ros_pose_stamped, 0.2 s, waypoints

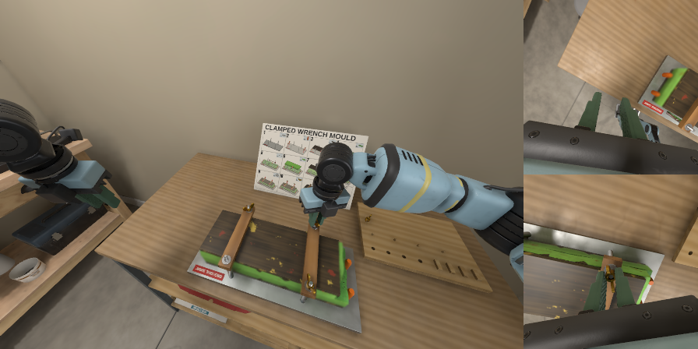R 458 -158 151, 1 -1 -100, 17 -99 1, 15. L 425 367 269, 21 0 -98, 1 -100 0, 30. Base. Head 0 40. Camera 154 0 581, 77 0 -64, 0 -100 0
right_pose: {position: {x: 0.4575, y: -0.1577, z: 0.1508}, orientation: {x: 0.997, y: 0.083, z: 0.003, w: 0.003}}
right_gripper: {position: 0.0147}
left_pose: {position: {x: 0.4247, y: 0.3670, z: 0.2691}, orientation: {x: -0.994, y: -0.003, z: -0.107, w: 0.002}}
left_gripper: {position: 0.0298}
base: {forward: 0.0000, left: 0.0000, turn_left: 0.000}
head: {pan: 0.002, tilt: 0.699}

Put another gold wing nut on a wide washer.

right_pose: {position: {x: 0.4566, y: -0.1577, z: 0.1428}, orientation: {x: 0.997, y: 0.083, z: -0.002, w: 0.003}}
right_gripper: {position: 0.0537}
left_pose: {position: {x: 0.4246, y: 0.3671, z: 0.2691}, orientation: {x: -0.994, y: -0.003, z: -0.107, w: 0.002}}
base: {forward: 0.0000, left: -0.0001, turn_left: 0.000}
